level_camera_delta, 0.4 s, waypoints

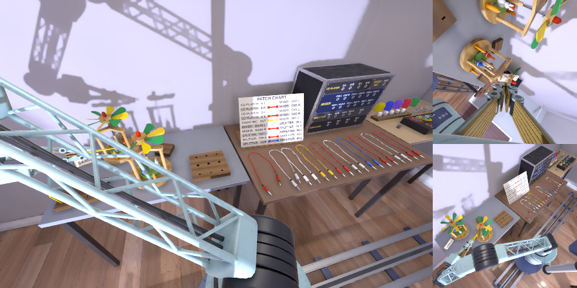R -513 457 498, 81 25 53, -6 -87 49, 1. Base. Camera 721, 0 64 77, 100 0 0

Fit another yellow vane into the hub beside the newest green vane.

R547508534503494485499 B500500500
